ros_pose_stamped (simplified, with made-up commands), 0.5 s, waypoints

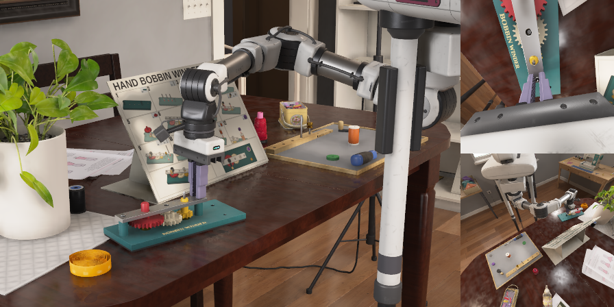R 303 512 70, 2 3 -100, 94 35 3, 10. Base. Camera -1139 999 583, 90 -35 -27, -37 -93 -1
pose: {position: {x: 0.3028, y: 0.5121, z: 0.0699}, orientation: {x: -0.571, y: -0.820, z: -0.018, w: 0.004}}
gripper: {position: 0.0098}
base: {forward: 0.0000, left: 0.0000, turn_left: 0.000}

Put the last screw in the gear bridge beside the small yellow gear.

pose: {position: {x: 0.3020, y: 0.5096, z: 0.0709}, orientation: {x: -0.905, y: -0.426, z: -0.012, w: 0.010}}
gripper: {position: 0.0000}
base: {forward: -0.0001, left: 0.0000, turn_left: 0.000}
